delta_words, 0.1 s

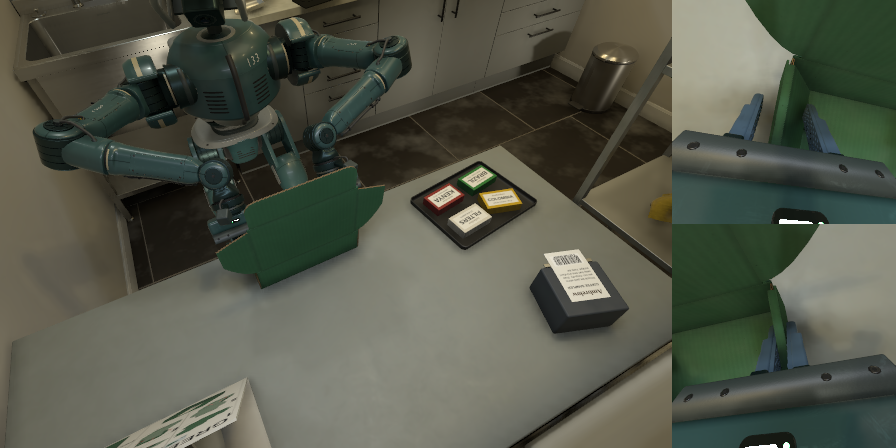R -222 694 486, 26 82 -52, -89 0 -45, 9. L -12 693 594, 25 82 -52, -89 -1 -45, 50. Base. Camera 1542, -4 76 65, 100 5 0

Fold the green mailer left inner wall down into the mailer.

R left 1 down 4 tipaway 1 close 9 L right 2 down 6 away 1 tipaway 0 close 1 B500500500
